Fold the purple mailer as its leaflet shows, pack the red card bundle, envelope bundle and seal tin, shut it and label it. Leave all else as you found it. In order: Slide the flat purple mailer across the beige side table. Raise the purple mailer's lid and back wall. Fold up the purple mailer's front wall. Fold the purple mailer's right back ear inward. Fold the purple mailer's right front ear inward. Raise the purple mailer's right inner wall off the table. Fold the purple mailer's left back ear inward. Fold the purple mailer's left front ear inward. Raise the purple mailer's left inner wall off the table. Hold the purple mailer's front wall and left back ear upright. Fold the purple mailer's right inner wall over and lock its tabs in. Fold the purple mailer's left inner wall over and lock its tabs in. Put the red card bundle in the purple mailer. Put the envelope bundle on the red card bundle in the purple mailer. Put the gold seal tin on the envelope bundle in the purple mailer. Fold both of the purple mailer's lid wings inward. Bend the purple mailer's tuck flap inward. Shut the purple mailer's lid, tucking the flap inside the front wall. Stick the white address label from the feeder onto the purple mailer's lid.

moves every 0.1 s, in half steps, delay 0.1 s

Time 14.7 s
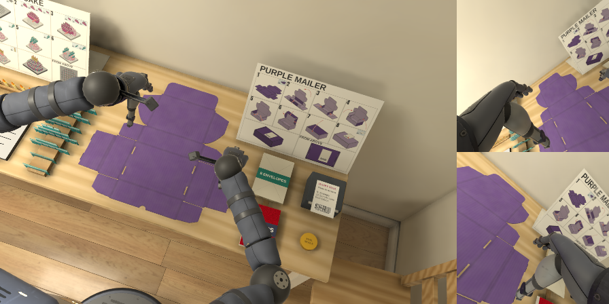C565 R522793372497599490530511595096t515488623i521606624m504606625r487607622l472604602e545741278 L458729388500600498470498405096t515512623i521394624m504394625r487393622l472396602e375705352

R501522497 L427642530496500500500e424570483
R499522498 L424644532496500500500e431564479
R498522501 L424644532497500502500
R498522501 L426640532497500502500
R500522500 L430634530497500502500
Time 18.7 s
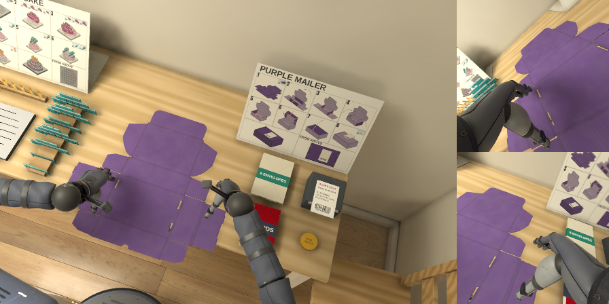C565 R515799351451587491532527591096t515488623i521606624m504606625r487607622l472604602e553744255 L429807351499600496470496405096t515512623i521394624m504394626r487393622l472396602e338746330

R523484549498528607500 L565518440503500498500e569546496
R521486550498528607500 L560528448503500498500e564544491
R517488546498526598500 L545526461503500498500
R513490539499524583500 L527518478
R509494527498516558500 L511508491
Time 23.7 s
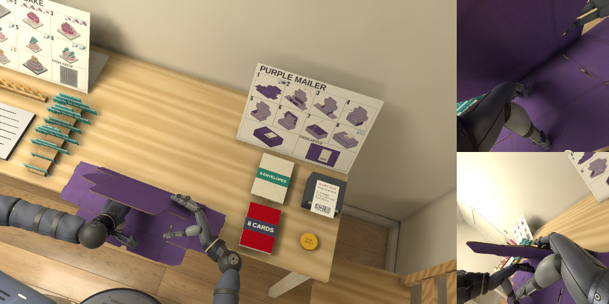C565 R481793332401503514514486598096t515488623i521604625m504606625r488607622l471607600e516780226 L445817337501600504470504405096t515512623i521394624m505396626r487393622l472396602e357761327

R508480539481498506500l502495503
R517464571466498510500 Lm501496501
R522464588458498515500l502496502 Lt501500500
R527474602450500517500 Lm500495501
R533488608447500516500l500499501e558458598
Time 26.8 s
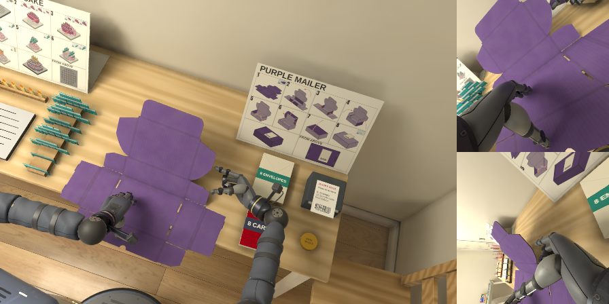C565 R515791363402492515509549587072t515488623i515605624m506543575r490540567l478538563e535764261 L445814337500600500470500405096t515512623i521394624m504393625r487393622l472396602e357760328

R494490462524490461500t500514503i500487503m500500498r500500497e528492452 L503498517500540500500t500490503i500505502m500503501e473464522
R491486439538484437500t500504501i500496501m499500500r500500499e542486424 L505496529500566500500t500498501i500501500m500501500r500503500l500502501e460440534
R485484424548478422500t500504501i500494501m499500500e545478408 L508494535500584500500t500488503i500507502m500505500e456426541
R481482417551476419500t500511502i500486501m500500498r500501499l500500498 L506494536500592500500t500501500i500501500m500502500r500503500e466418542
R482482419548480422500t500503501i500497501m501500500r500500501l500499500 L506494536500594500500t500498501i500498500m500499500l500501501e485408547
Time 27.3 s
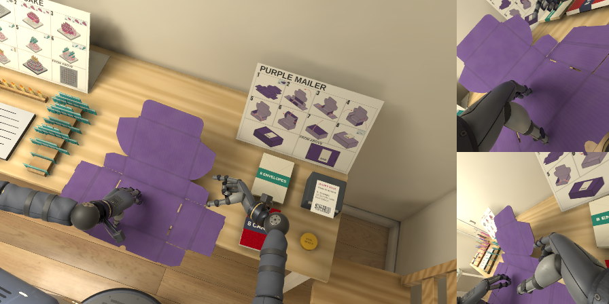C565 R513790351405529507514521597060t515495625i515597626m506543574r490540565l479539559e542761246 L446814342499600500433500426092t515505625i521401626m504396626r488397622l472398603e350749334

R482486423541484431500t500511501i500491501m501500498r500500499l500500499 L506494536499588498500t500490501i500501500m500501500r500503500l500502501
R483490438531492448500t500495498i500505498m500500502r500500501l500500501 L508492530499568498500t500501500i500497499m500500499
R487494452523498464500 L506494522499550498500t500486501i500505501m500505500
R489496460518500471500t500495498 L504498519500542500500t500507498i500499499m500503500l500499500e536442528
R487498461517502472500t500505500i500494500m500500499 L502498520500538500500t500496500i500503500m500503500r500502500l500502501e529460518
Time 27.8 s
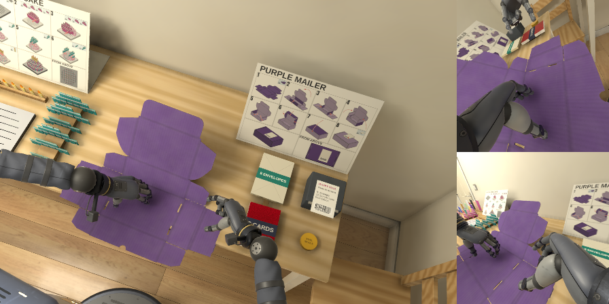C565 R510788333436575517503480598054t515499625i515593626m506543574r490540566l478539559e552749221 L448812350500600500401500489078t515495627i521404627m504400625r488400622l472400604e355724347

R478504462517506472500t500500499i500498500m500501500 L503496517500532500500t500510498i500496499l500497499
R464508461516508475500t500503499i500498499e490494453 L501498511500524500500t500499500i500501500m500502500l500502501
R455508461517508477500t500507501i500492500m500500499e456538442 L502498508500520500500t500486500i500508501m500505500
R456510463517512477500t501523500i501477498m500500497r500500497l501500498e420572432 L501500506500520500500t500503500i500498500m500501500l500501501
R453516462517514472500t500501498i500498493m500499500r500500501l501500500e384592425 L501500506500518500500t500499500i500501500m500502500r500501500l500501501
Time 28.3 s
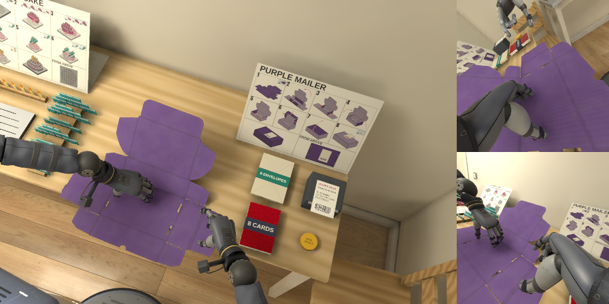C565 R504790324454583531502466594047t515504624i515587625m506544574r490540566l478539559e549748211 L448812354500600500401500512076t515496626i521406627m504403625r488402622l472401605e358723348

R436526460517518470500t499498492r500500501l500500501e337600419 L499504503499512498500t500510498i500497499m500499500
R421536457520520466500t500502499i500503501m500500501r499500500l500500501e299588416 L498508501i500499499
R409540457520522466500t499496499i499504498m500500501r499500500 L498512501500502500500i500498499
R399548460521522468500t500499494i499499492 L499524498
R394556466519522469500t500497493i500501492r500500501e267484450 L500536500
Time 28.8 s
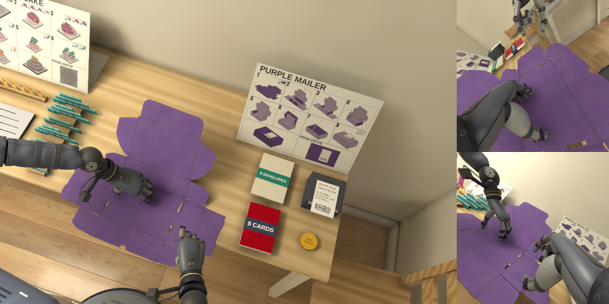C565 R487797314484585550506450586035t515512623i515581621m506543574r490540565l479539559e504770190 L448813355500600500402500522084t515503625i521403626m504404625r488403622l472402606e358727347

R420542476512514477500t500502492i500499494e345474473 L500530500
R461518492t500504497i500497499e447488491 L498518501
Rt500511499i501490498m500500498r500500498l500500498e513502499 Lm500498501
Rt500501496i500500499m500501500r501500500l501500500e535506501 Lt501500500
Rt500502499i500498499m500500499r500500499l501500500e539506501 Lm499497501
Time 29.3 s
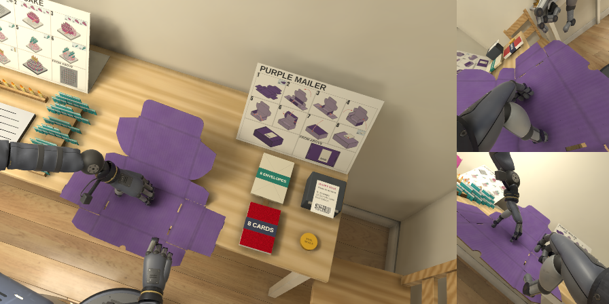C565 R472805309503581559506441580030t515515614i515577612m506543574r490540566l479539559e473767183 L449816355501600501402501522085t515504624i521403626m505405624r488403622l472402606e359729347

Rt500494499i500506500e541508500 Lm499496501
Rt500497499m500500501r500500501l500500501e547506501 Lm498495502
Ri500503500e555506504 Lt500498501m498495502
Re565506509 Lm498495502
Re574506513 Lt500498500m498494501
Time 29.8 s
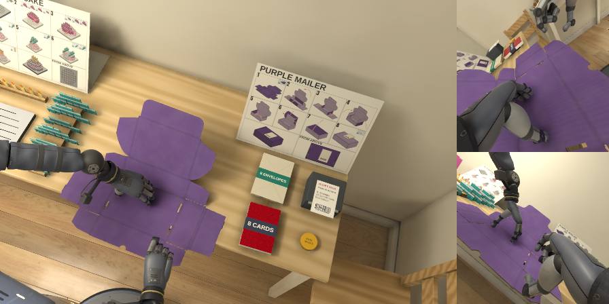C565 R472805309503581559506441580034t515513611i516581611m506543574r490540566l479539560e484768183 L449816355502600501403501522085t515504624i521403626m505405625r488403622l472402606e359729346

R497506504502502499500t500501500i500499500e560506517
R477534504505504497500t500504499i500496499m500500499r500500499l500500499e492510511 L497522502m498493501
R455564505507506496500t500501500i500499500m500500499r499500500l500500499e452516513 L497524502
R448578506506504499500t500504499i500496499m500500499r500500499e472522527 Lt501497501m498492502
R461572513507502501500t501507499i501493499m500500497r500500497l500500497 Lm498491501
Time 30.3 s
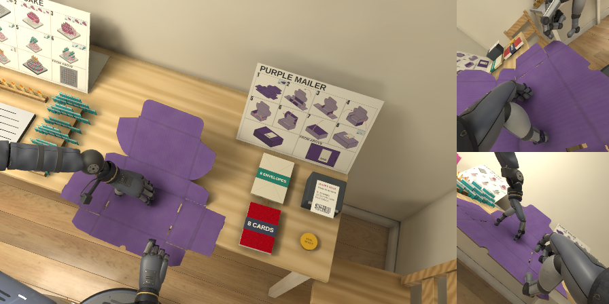C565 R467812309506579561507438578031t515515610i516578611m506544574r490540566l479539559e490771187 L449816355502600501403502522085t515504624i521403626m504406625r488403622l472402606e359730346

R487548521t500509499i501492498m500500497l501500497
R504524532t500506499m500500497r500500497 Lt501498500
R513508539t500493499i499507500m500500503r500500502l500500502 Lm497491501
R515498540i499509500r500500502 Lt500497500m497490501
R512480525r500500502
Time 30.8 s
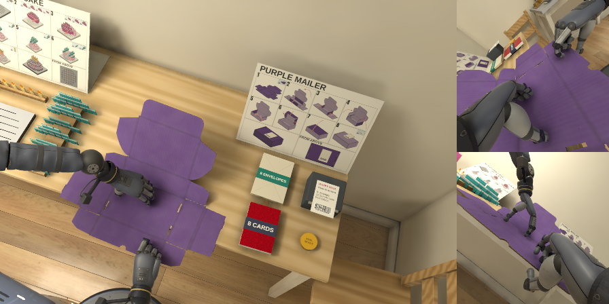C565 R464822316507577564507436576025t516519609i516575609m506543573r490540564l479539558e489777197 L449816355502600501403502522085t515504624i521403626m504405625r488403622l472402606e359730346

R506466510496502500500r500500502l500500501e479496491 Lm497490501
R503462505489506501500e483496491
R504460511488508502500e493502504 Lt500497501m497489501
R508462518483512503500e512512521
R511466524477514504500t499502499e523520540 Lm497489500
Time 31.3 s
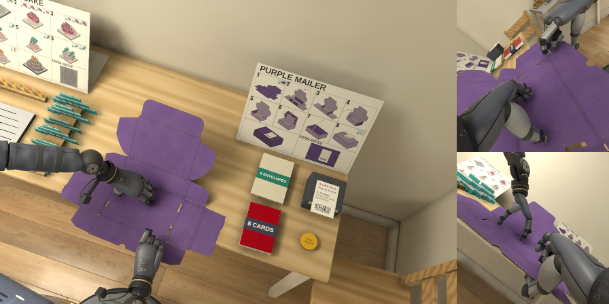C565 R465813318509581558512441580034t516512609i516579609m506544574r490540566l478539559e487778197 L449816355502600501403502522084t515503624i521403626m504404626r488403622l472402606e359730346

R514470529471516505500e516526557
R515472535467516507500t500503498e515530576 Lm498490500
R516478541465518511500t500504498e521530594
R518484545465518511500t501504498e524528608 Lm500492500
R522490547466516510500e521520610 Lt500499500m501493500
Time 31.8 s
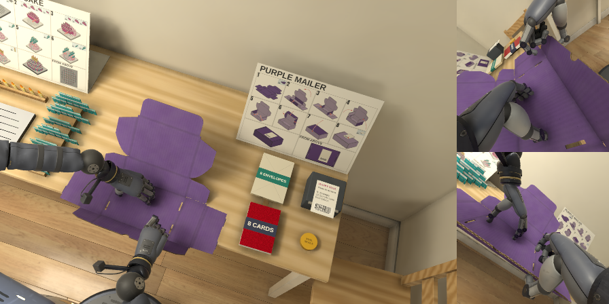C565 R468808324510593536525462589033t515513609i516579609m506544574r490540566l478539559e491783212 L449816355501600501402501522085t515502625i521403626m502401625r488403622l472402606e359729347

R521498550466510510500e522514607
R522506552469506511500e527504604 Lt499500500m501494500
R521512550469504511500e532496597 Lt499500500
R521522550471502510500e534490589 Lm501495501
R520526548474502510500e533486578 Lt499500500m502495501
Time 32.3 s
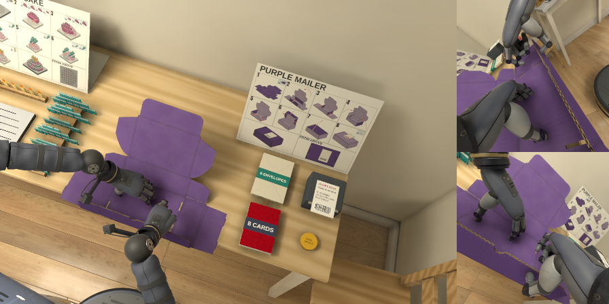C565 R472808334503600508534492594032t515515608i516579609m506544574r490540566l478539559e498786238 L449816355501600501402501521085t516502625i521403626m503401625r488403622l472402606e359729347

R516524537480502509500e526488559 Lt499501500
R511516519487502505500t501501500e519492533 Lm502496501
R502496487e513498502
R495478459t500499503i499502503
R494468444503502501500t499498504 Lt498500500m501496501
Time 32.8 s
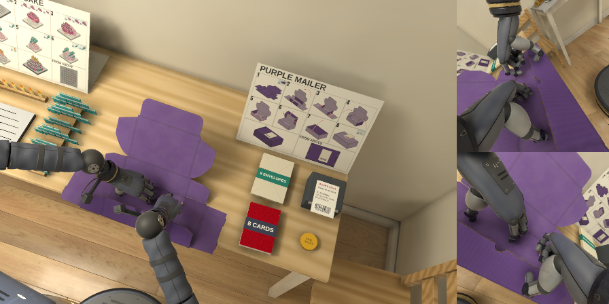C565 R474811338497600492534508594031t516515608i516579609m506544574r490540566l478539559e503783250 L449816355502600501402501521085t516503625i521403626m504402625r488403622l472402606e359729347

R499468445509502504500t499496506i500504506 Lt497501500
R506468453516502507500t498496506i500503505 Lm501497501
R514466464517502509500t498495506i500504506
R540458482515502514500t500494508i500505508
R569454496513500518500t501497504i500503505 Lt498500500m501498500
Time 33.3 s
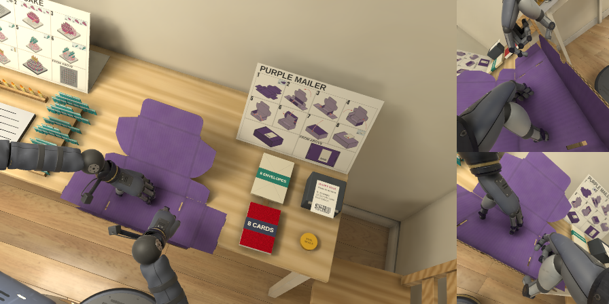C565 R474801325492600502535500594041t514509616i515585617m506544574r490540566l478539559e507784236 L449816355502600501402501521085t516503625i521403626m504402625r488403622l472402606e359729347

R596454503510500522500t501495505i500505505e580464462 Lt499495500i500503500m501501500
R606454505507500524500t500497503i500503503 Lt499489501i500506501m500503500
R590462504505500520500t501493502i500507502 Lt499487501i500506501m500504501
R561474502502500512500t502494501 Lt499489501i500504501
R531490503501500506500t500496500 Lt499492501i500502500m501503501
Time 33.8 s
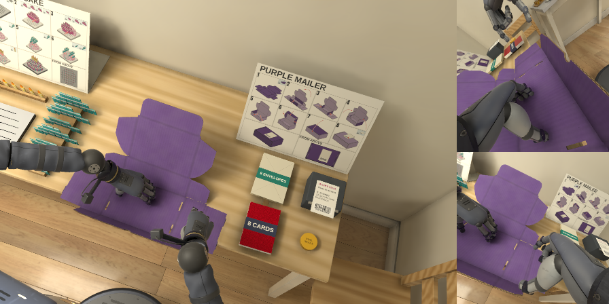C565 R495789324474596511535499594053t515501624i515594625m506544574r490540566l478539559e525775227 L450816355501600501402501521084t516503625i521405626m503402625r488403622l472402606e359729347

R509498504499500503500 Lt499495501i500501500
R500502504 Lt499496501i501500500m501502501
Lt499497500i500499500
Lt499498500
hold
Lt499499500
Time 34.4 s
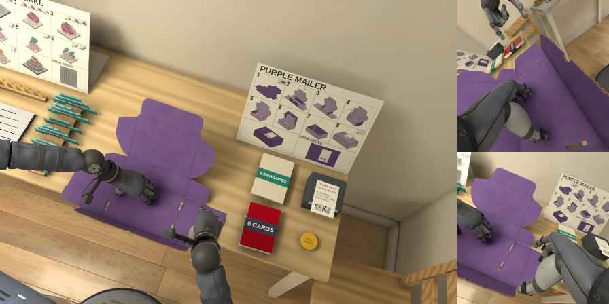C565 R499788324471595511535499594058t515497624i515597625m506544574r490540566l478539559e528773225 L450816355501600501402501521084t516503624i521405626m503402625r488403622l472402606e360729347

Li500499500m501501501
R500504504
R501506506
hold
R500502504
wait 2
R531516551495498512500t500496500i501503500
R563532600490498526500
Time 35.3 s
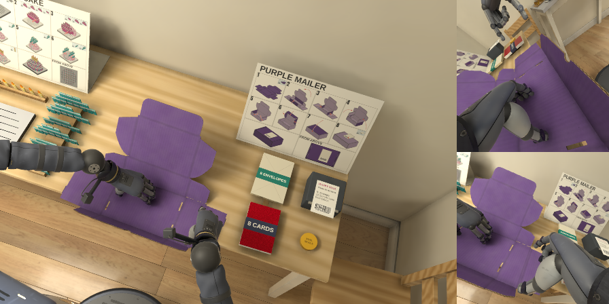C565 R499788325471595511535499594058t515497624i515597625m506544574r490540566l478539559e528774226 L450816355501600501402501521084t516503624i521405626m503402625r488403622l472402606e360729347

R582542628486500533500t500493499i500506499 Lt499500500
R575546625488500532500t500497500i500502500
R538552591494500522500t500496499i500504499
R495556553499500510500
R458550524
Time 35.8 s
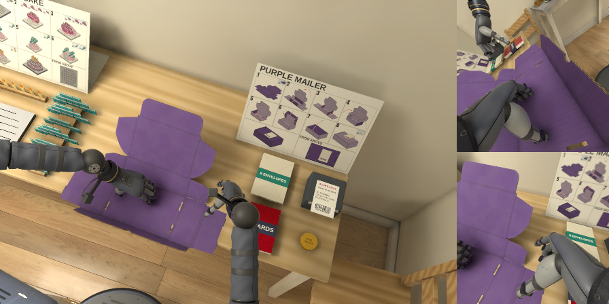C565 R513798351449586502532517593069t515490624i515603624m506544574r490540566l478539559e530771249 L450816355501600501402501521084t516503624i521405626m504403625r488403622l472402606e359729347

R443536505
R446522469t500499500
R456508438
R453504433
R440506447
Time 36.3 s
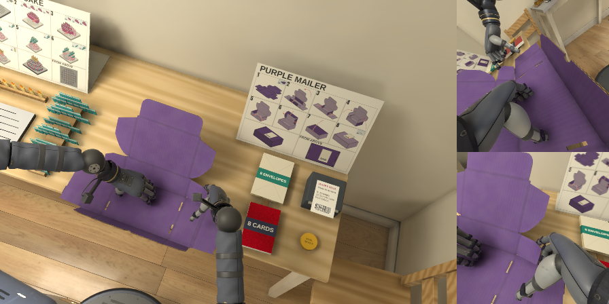C565 R502806347449586503532516593074t515487623i515609623m506544574r490540566l478539559e524776244 L450816355501600501402501521084t516503624i521405626m504403625r488403622l472402606e360729347

R426506475i500496501
R421502503i500497501
R427502530
R445502538i501501500
R498500508i502502500
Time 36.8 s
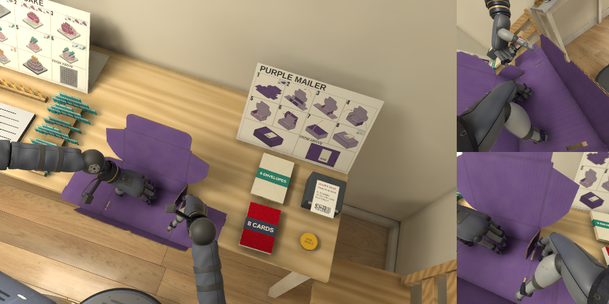C565 R484806342449586503532516593071t515488623i514603624m506544574r490540566l478539559e516780241 L450816355501600501402501521084t516503624i521405626m503403625r488403622l472402606e360729347

R555496467i502503499
R588490436i501503499
R594482426i500503499
R579482432513500495500
R559486442530500488500e515472388
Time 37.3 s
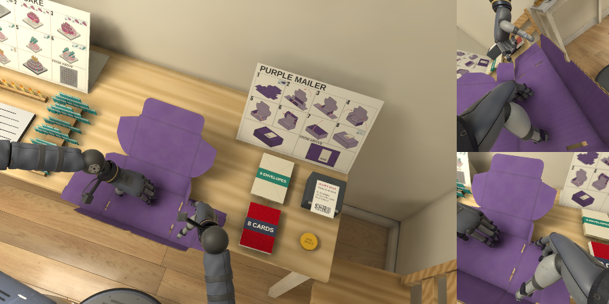C565 R498803331449586504532515593072t515488623i516605624m506544574r490540566l478539559e526774225 L450816355501600501402501521084t516503624i521405626m503403625r488403622l472402606e359729347

R530492444552500475500e472478362
R503496443568500466500e424484350
R470500450564502466500e393492372
R450504468550504474500e391502417
R447508512526502485500
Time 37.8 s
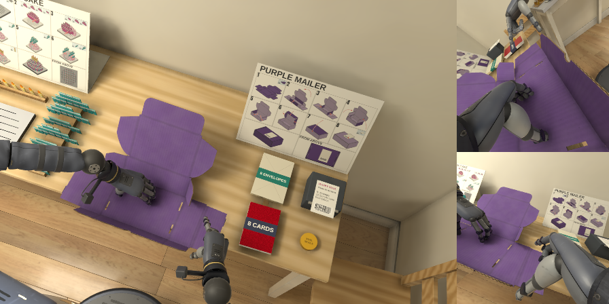C565 R502801319468585542530467589072t515488623i516606624m506544574r490540566l478539559e514771197 L450816355501600501402501521084t516503624i521405626m503403625r488403622l472402606e359729347

R460510550509500495500
R484506578
R501504582
R492502580 L492524498
R470502572
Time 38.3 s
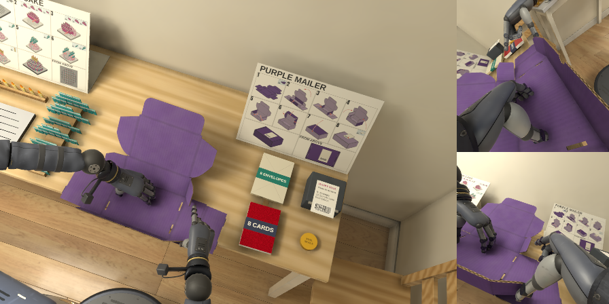C565 R495802330473581553528454584073t515487623i516606624m506544574r490540566l478539559e502779205 L450816355501600501402501521084t516503624i521404626m503403625r488403622l472402606e360729347

R442502556t501502501
R429502538e445516533
R445500517e469506515
R479498503t502502501e496500500
R536486491e542492490
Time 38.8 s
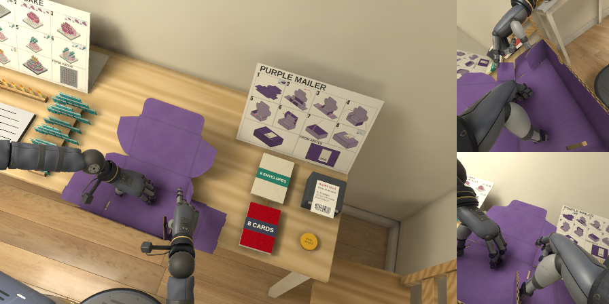C565 R482802342474581553528454584072t514488623i516606624m506544574r490540566l478539559e492785218 L450816355501600501402501521084t516503624i521404626m503403625r488403622l472402606e360729347

R587476483t501502501i499499500e589480482
R602468477t500506502i499495502m500500499r500500499e604468473
R590472468498498497500t500512503i500489503m500500497r500500497l501500498
R560498452496494484500t501529503i501472505
R536528438490488471500t500504499i500492500m500500501r500500501l500500501
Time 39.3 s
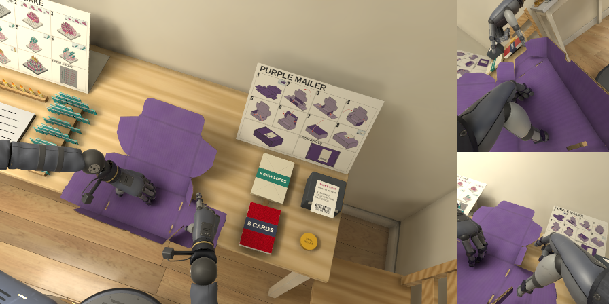C565 R500796337474581552527454585062t515495625i515600625m506544573r490540565l479539559e512778212 L450816355501600501402501521084t516503624i521405626m503403625r488403622l472402606e359729347

R518548430489484460500t500500497i500497496l500500502
R512552431487482457500t499496494i499504494
R505542447489486465500t500505489i500494486m500500501
R503528469492492477500t500511486i500491489
R500516488496496489500t501515496i501489498m500500498r500501498l500500499
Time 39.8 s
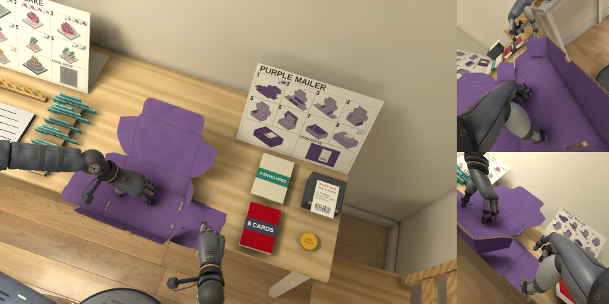C565 R507806318497591542500458591038t515510618i515582617m506544574r490540566l479539559e520768197 L450816355501600501402501521084t516503624i521405626m503403625r488403622l472402606e360729347

Rt500499498i500500496m500500501r500501500l501500500
Rt500502494i501497493m500500501l501500500
Rt501512490i502488490m500500498r500500499l500500499
Rt500500499i500500499m500500499r500499500l499500500
Rt500494500i499507501m500500501l500500501
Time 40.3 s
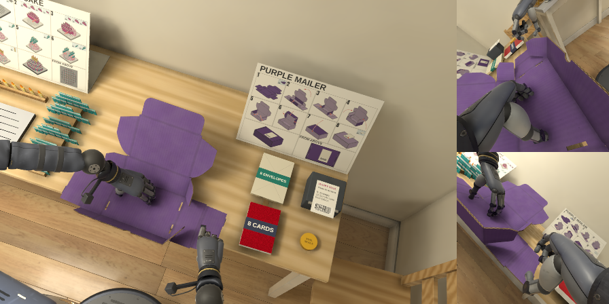C565 R507808317499591541498459591018t516523607i517570607m506544573r490541565l479539559e520768197 L450816355501600501402501521084t516503624i521405626m503403625r488403622l472402606e360729347

Rr500500501
R501504502m500500501
R503516494504500500500i500501500
R507530487511500499500
R507542487509500500500
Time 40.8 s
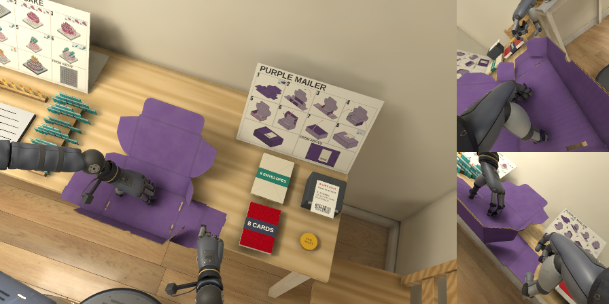C565 R507810316499590543498457590032t516515609i516579609m506544574r490540566l479539560e518767194 L450816355501600501402501521084t516503624i521405626m503403625r488403622l472402606e360729347

R506548494507500501500
R504552503
R502550508
R508530526
R515510542
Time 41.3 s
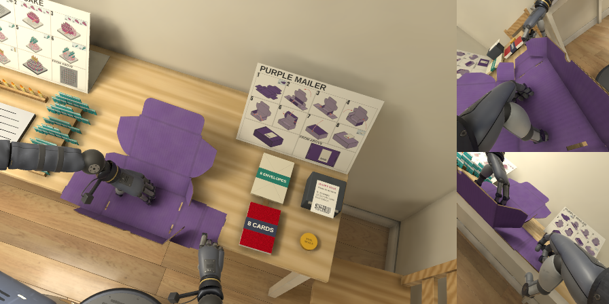C565 R508821315499588548498452588032t516515608i516579609m506544574r490540566l479539560e516768195 L450816355501600501402501521084t516503624i521405626m503403625r488403622l472402606e360729347

R515496547
R512486537
R505466525502504499500
R500444516503508501500
R492432511506516506500
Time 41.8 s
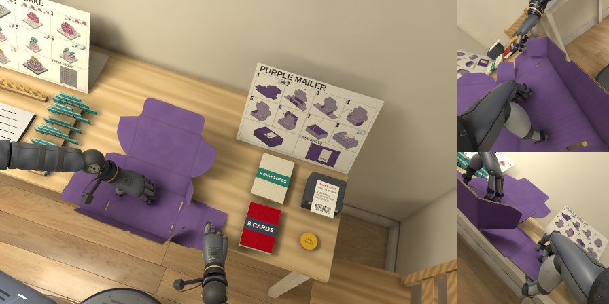C565 R511817324500588548500452588032t516514609i516579609m506544574r490540566l479539560e517772202 L450816355501600501402501521085t516503624i521405626m503403625r488403622l472402606e359729347

R490426510509524511500
R481426511511528515500
R470428512513526518500t499501499
R459434516512522521500e398526514
R447444521510518522500e417520519
